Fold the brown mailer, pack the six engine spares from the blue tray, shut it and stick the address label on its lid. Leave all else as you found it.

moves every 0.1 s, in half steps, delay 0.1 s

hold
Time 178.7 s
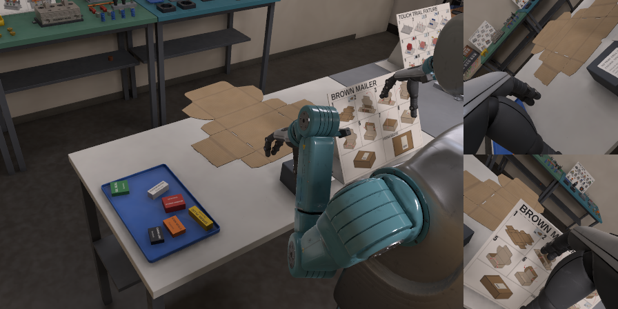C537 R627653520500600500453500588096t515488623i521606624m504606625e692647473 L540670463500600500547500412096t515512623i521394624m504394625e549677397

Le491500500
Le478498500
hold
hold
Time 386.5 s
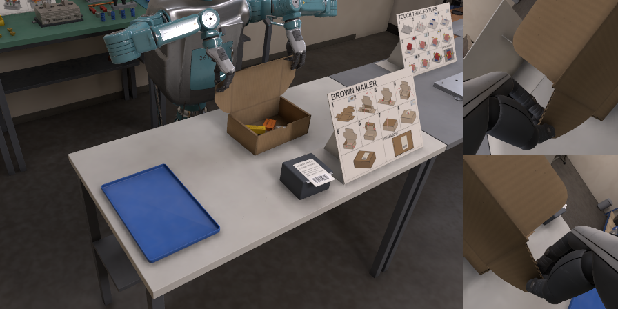C537 R497678575484599504569515429000t516539623i522553625m504551625e421640563 L565678626501599517453486587000t516461623i521448625m505450624e601641693

R501500502t502526488 Li497520491
Ri493486493
Rt502528487
hold
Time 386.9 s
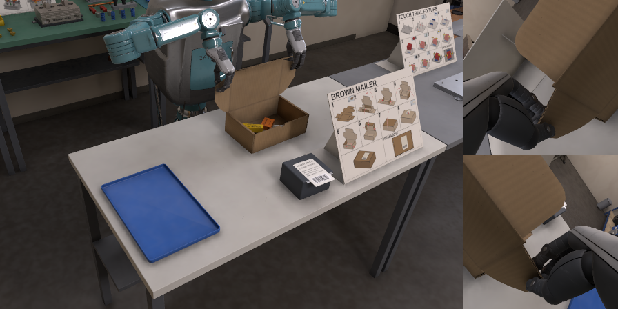C537 R497678575484599504569514429000t516539623i525551624m505551625e421640563 L565678626501599517453486587000t516462624i522449626m506450625e601641693

R505500497496490497500 L501500493496510500500
R512500492494476492500 L505500487489524496500
R515498489491468486500 L506500484485532496500
R516498488490464485500 L507498481482536495500e506510535
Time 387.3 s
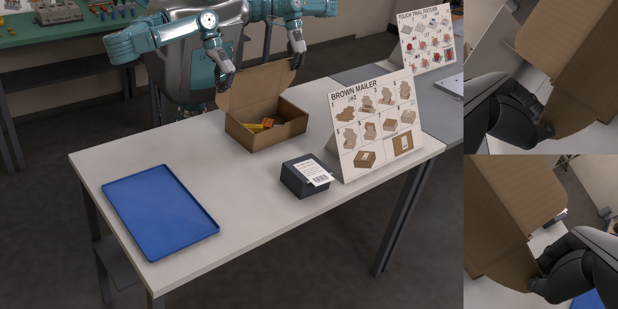C537 R498678574486599501575511435000t515539623i523552624m505551625e419641563 L566678624503599513459490591000t516462624i522449626m506450625e602642695

R518500491491464482500 L504500480482536495500
R516500492493464481500t504526488i497484492 L503500483481536498500
R515500495495466480500 L501500484480536501500
R515498495495466480500 L501500484479534503500
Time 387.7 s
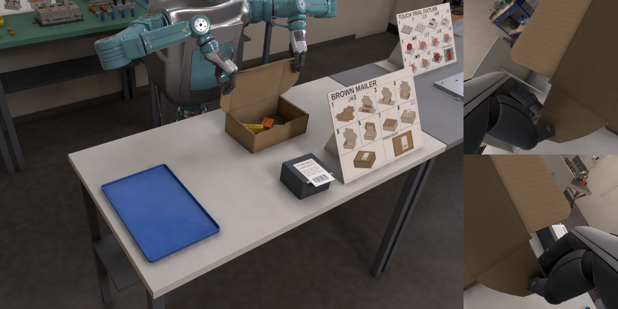C537 R501678571499600492590498456000t514539623i521552624m505551625e412646563 L568678620508600499484502599000t516461624i522449625m506450625e603645702

R515500495497466479500e463516511 L501500484479534503500
R515500495497466479500t507526488i502485493m500489494 L501500484479534503500
R514500498499466479500 L500502487478534504500
R514502498500466476500 L498504487478534506500
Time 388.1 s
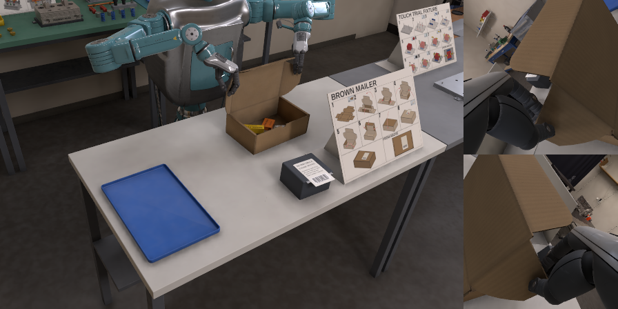C537 R505678570515599491596484479000t514539623i519552624m506551625e404650565 L568678617504598483508516598000t516461624i522449625m506450625e604650710

R513504498500466478500 L498504487479534508500t504473487i497518491m499511494
R511504499503468479500 L498504487480532509500
R511504499505470478500 L497506490478530510500
R511504499504470476500 L497506490479532512500t504473488m497513493
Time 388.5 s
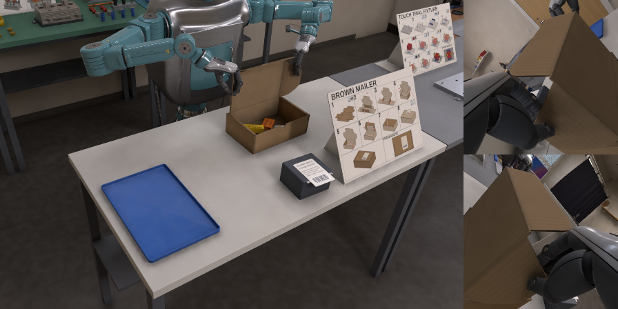C537 R509678570534594498594466505000t516540623i526551624m508552626e399655568 L567678613492594467532534588000t516461623i522449625m509449625e603655717

R511506499505468478500t505526488m497487493 L497506488481532511500
R512506497508470479500 L498508487482530513500
R513506496509470478500 L499508485481530516500i497520490m504510494
R514508498512468479500 L499510485482532518500
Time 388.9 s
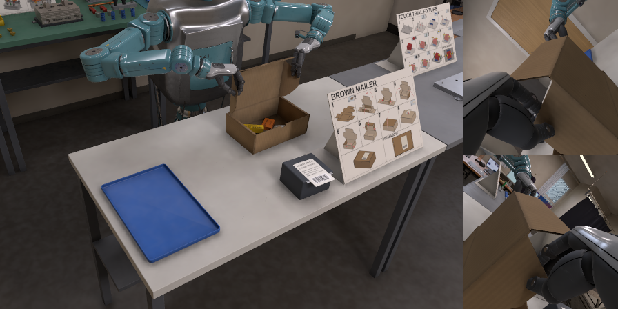C537 R511678570546588508586453521000t516540623i526552625m508552626e399660568 L566678611479589459546546576000t515461623i522448626m501449626e603659717

R516508497515468480500t505526488i493482492m497486492 L499510483484532521500
R517510494517468481500 L499512483485532525500t505474488m501512493
R517510494520468482500 L498512481486532527500
R518510496521468483500t509525489m504488493 L499512483488532526500
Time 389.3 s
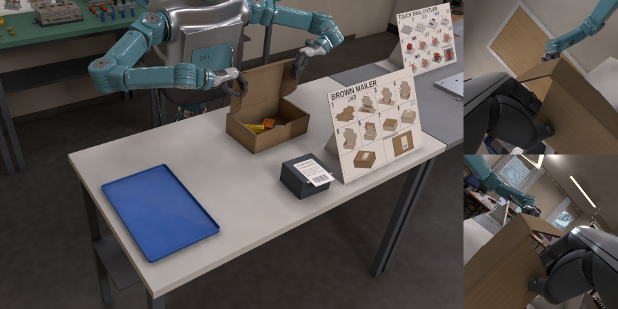C537 R514679570553581527573441534000t514540623i522556626m501552626e406668566 L566679608459581458554559560000t516461623i522443627m507448626e603668710

R519512493524472484500 L499514483491528527500m496514492
R520516491527476487500e565550502 L502516481496524529500
R520522486530484497500i499476490m498486492e567550506 L508522479506518531500e478548440
R521528479535492508500e564546509 L516528473516508532500e472550442
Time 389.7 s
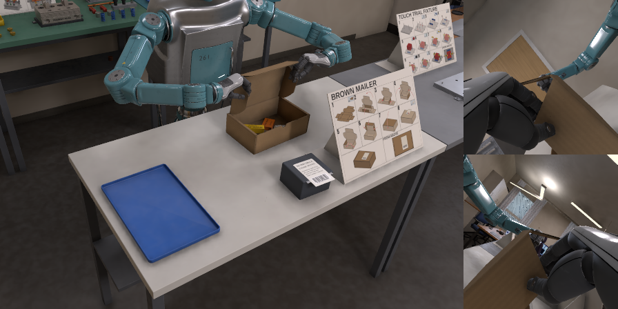C537 R519681569551569551560429537002t516539623i521560627m508553627e422679565 L565681603437570467553570547002t516461623i522440627m505448627e599677695

R521532474538498515500e556536511 L518534473522502532500t504475489i497529488m500513492e471548449
R519536475537502518500i499475489m496485490e550532512 L519536475524498531500e470544457
R516536477535506519500e539528512 L518538478525494530500e476536467
R514538478534508519500e527520509 L517538481527490529500
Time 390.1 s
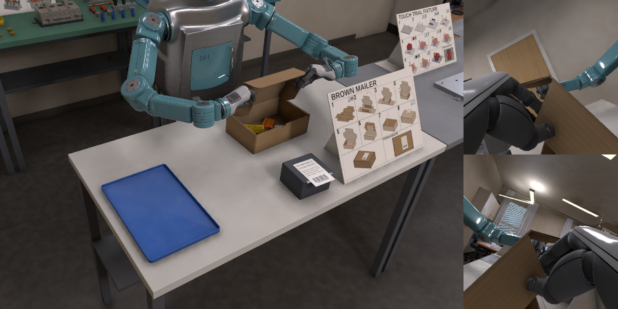C537 R522686564542563565568430523002t516539623i520559627m508553627e431683566 L569686599425563479542570558003t516462623i521440627m501448627e595683686

R511536481532512520500 L515538484527486525500
R510536484527518520500 L513538485526482521500
R508536485524522522500 L512538488526478517500
R506536484521524525500 L511538490528476513500
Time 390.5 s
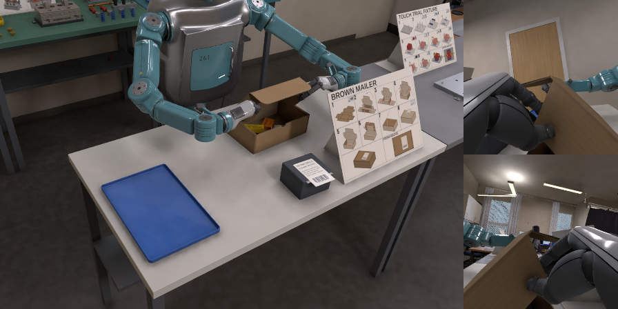C537 R525693560537555575580440504002t516539623i520559626m507553627e435685567 L572693595418555487527559576004t515462623i521440627m501448627e593685683

R504528489516520519500 L508530494520480510500
hold
Rt507525489m498483489 L498508496
Lt504474489i498530487m504515491
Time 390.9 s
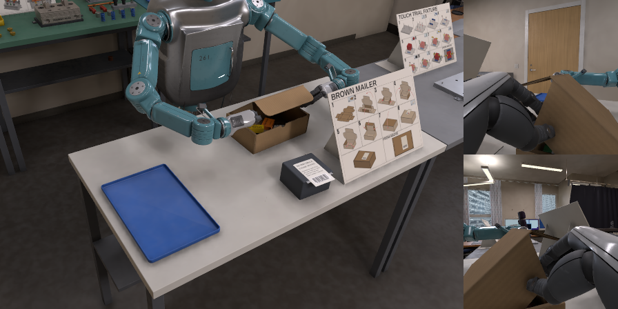C537 R525698558536554576588453492003t516539623i520560626m507554627e433685567 L574698594416553488518546587004t515463624i521440627m501447627e594685685

Rt507523490i500477490 Lt504475490i498527489
R502504499504508494500t504512496i500488496m499492495 L497504499495490504500t502488496i499514496m501507496
R501504497505510493500t501500500i501500500m501500500 L500504500494488505500t499500500i499500500m498501500
R499504498505512491500t501499500i502501500m501501500 L500504500492488506500t499501500i499499500m497499500
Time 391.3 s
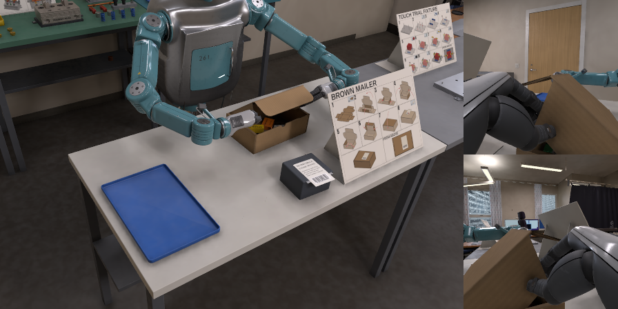C537 R525698558537553576588453490004t515538623i518560626m506555627e433686568 L574698594416553487516547587006t516463624i522439628m503446628e594686686

R499504498503512492500t500499500i501501500m501501500 L500504500492488506500t500502500i499500500m499499499
R497502499504510494500t500498500i500501500m501501499 L501504502494490505500t500502500i500500499m499499499
R499502498504508494500t500497500i500502500m501502499 L501504502494492505500t500503500i500499499m499498499
R501506484499514494500t500490501i500505499m500510498 L511508495492486502500t499510500i500494498m499488499
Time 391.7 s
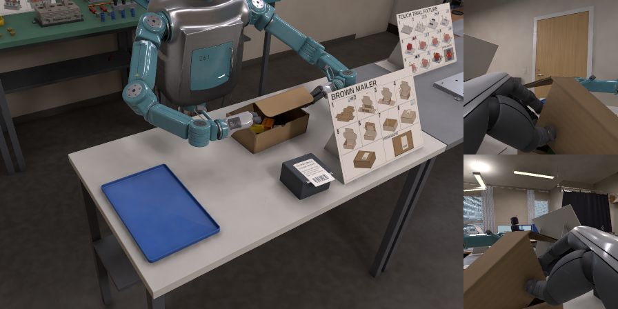C537 R525698558544549575585449483010t516536623i520564627m507559628e429689569 L574698594415549479509551586011t516465624i521436628m501443628e593689690

R504512467492522493500t499489501i501504499m498510498 L527512487491476495500t499512501i500495498m501488498
R493502452485526496500t499493501i501500499m498508498 L545502492493474486500i500499498m502492497
R474486446479522501500t500499500m499501498e461476492 L561484511496478478500t500501500i500502499m503500498e520474537
R464464453473514508500t500502500m499497500 L557464522500488471500t500496500e528454535
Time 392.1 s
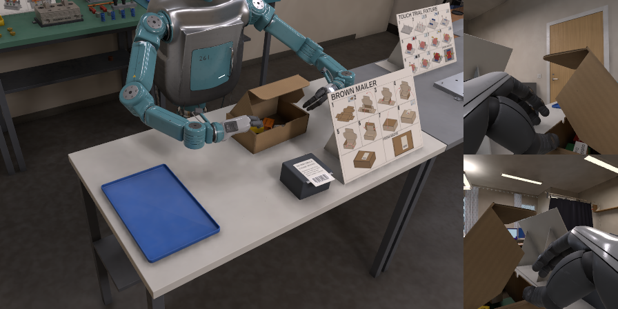C537 R524699549556553564580445475026t515526624i521567626m505569626e424688569 L582699592423553464499555584029t515477624i521433625m502432625e595688696

R468446466472504516500t500501500i500501500m499499500 L541452525505498469500t500498500i500499500m501500500
R477432489478502519500t500494500i500507500m499505500 L513456532505506469500t500506500i500492500m501492500
R484420512484510519500t500488500i500512500m499512500 L485470543503512470500t500513500i500486500m500486500
R487412533489520519500t500484500i500516500m500516500 L462486556499516470500t500517500i500483500m500483500
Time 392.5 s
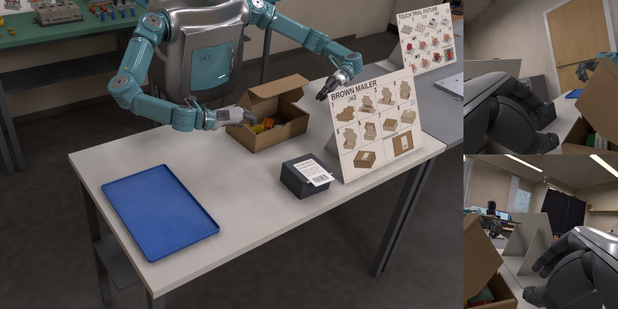C537 R518687544552569550585450480030t515525624i521570626m504570625e416676565 L588691599437570465511552585033t515477624i521429625m504429625e600679702

R488406545492526520500t500487500i500512500m500512500 L449498564494520469500t500517500i500483500m500483500
R494408552494528520500m500507500 L442504570492520470500
R500414551496530520500e473420500 L441506571491520471500e500478564
R513436549498530519500 L440508569493522472500e499474563
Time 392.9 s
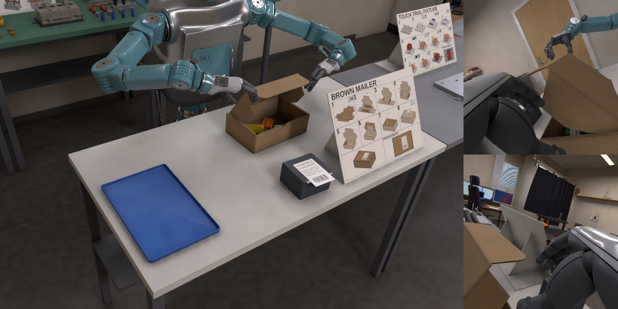C537 R516668553549580535586462467059t515510625i521584626m504584625e406660565 L578691613451581469534551579070t515496624i521410625m504410625e600675716

R528464544498530519500 L439508567493522472500
R543488539496530520500 L435512549493520472500
R551496538495530518500 L425514525493520472500
R551498538495530518500 L414518497493520472500
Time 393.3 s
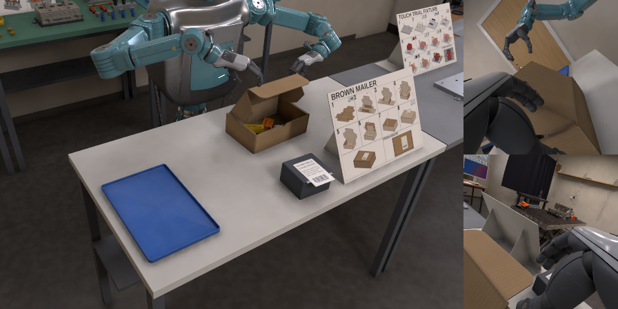C537 R523662562544587522581472449060t515509624i521584626m504585625e415650562 L564693625465589471556545570072t515497624i521410625m504409625e600671724

R551500538495530518500 L407522473492520473500
R553498537495532518500 L405524463492518475500
R554498538495532518500e598450506 L404524462494518474500e502518411
R552500539494530520500 L405524463493518472500
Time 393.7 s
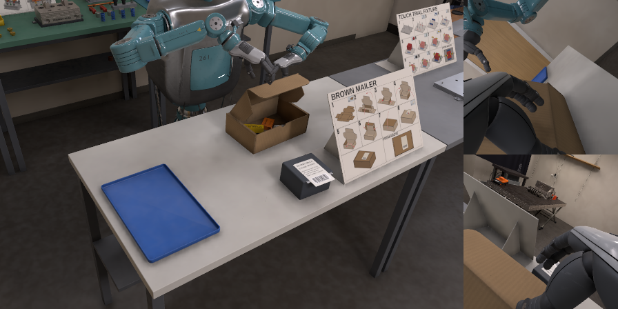C537 R532662568536592511572480434060t515509624i521584626m504585625e429645561 L547698621478593470571536560073t515497624i521410625m504409625e601675713

R552500539494530520500 L405524463492518473500
R539500530495522513500 L429520472493514481500
R518500514498510505500 L467508487
L492500497499500498500
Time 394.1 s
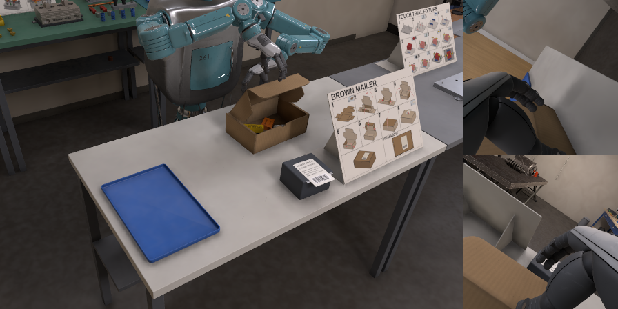C537 R543662576525597501559486421060t515509624i521584626m504585625e450635566 L529703613491594468584524548073t515497624i521410625m504409625e598679692

hold
hold
hold
hold
R503522505497500499500 L506518495
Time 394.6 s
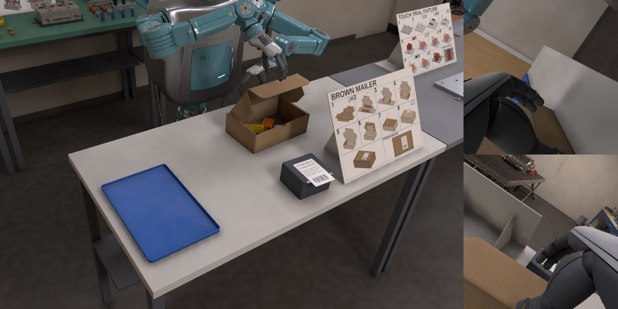C537 R543662576525597501559486421060t515509624i521584626m504585625e450635566 L528703613492594467584524549073t515497624i521410625m504409625e598679692

R506544508496500497500 L512536488
R510550506 L513542485
R510542502501500502500 L512536483
R507532501513500509500 L514522482
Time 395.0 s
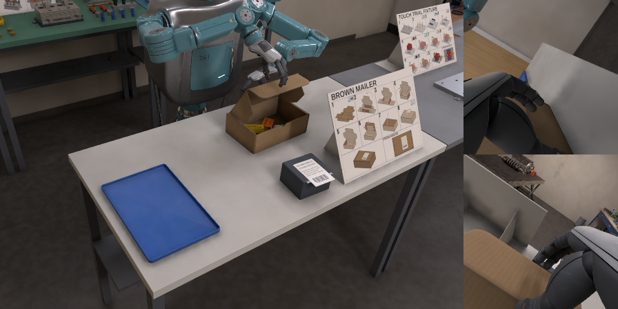C537 R544670577526597500559484421060t515509624i521584626m504585625e452640565 L530710610491594468584524549073t515497624i521410625m504409625e597682693

R504524498523500516500e510502502 L514510482
R500520500521500516500
R498514501514500511500
R497512504510500506500m500499500 L502498499
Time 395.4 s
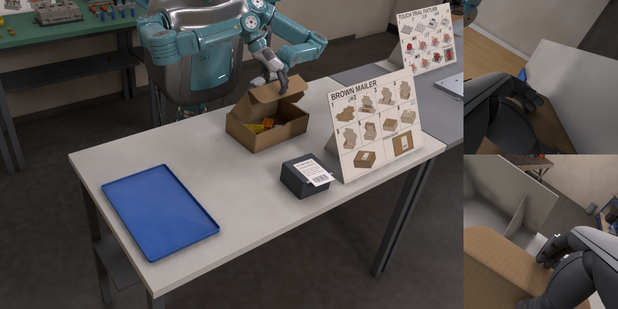C537 R544675577516598513560501420061t515509624i521584626m504586625e454640565 L532712608491594468584524549073t516497624i521410625m504409625e597683692

R495514504506500504500m500498500
R495516507
R493516508
R494516510497500499500m500497499 Lt498501500
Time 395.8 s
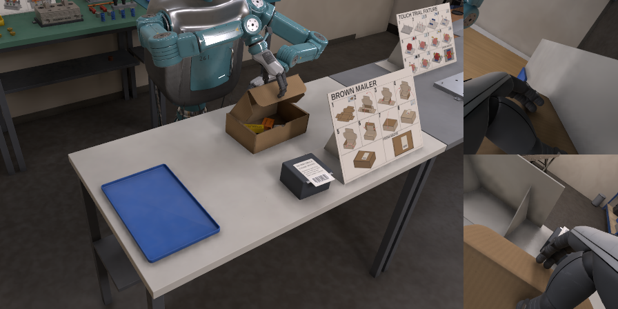C537 R543678579514598516560505420061t515509624i521584626m504586626e453642565 L533712608491594468584524549072t516497624i521410625m504409625e597683692

R494516510496500497500m500496499
R492516511494500496500 Lm500500501
R490516511490500494500
R490516511489500492500m500495500
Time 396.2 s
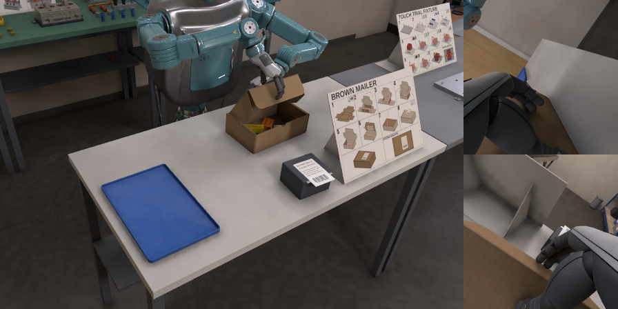C537 R542681581517598512560500420061t515509624i521584626m504586625e452644564 L532712608491594468584524549072t516497625i521410625m504409625e597683692

R492514511489500492500m499495500
R495510509 Lt497501500
hold
R498502501500500500500m500495500 Lt497501499
